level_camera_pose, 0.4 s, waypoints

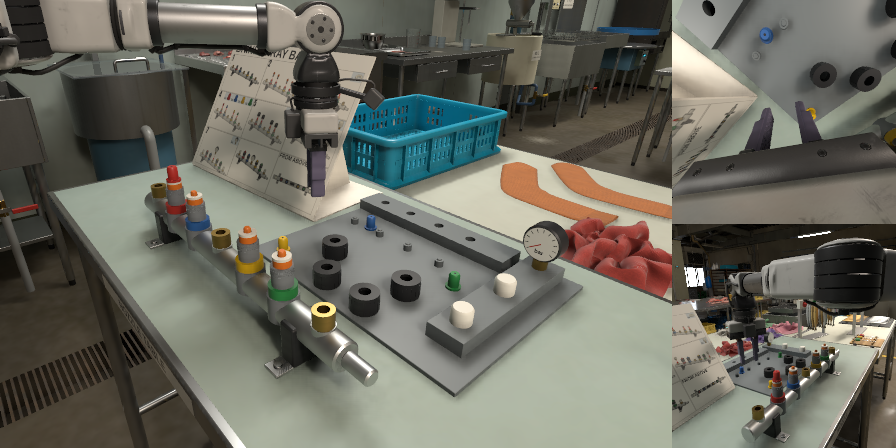R -29 257 655, -1 100 -2, 18 -1 -98, 32. Base. Camera 351, 0 45 89, 100 -1 0
R493564414499600498518499402032 B500500500

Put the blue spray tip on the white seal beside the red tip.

R512573418499600499465499406032
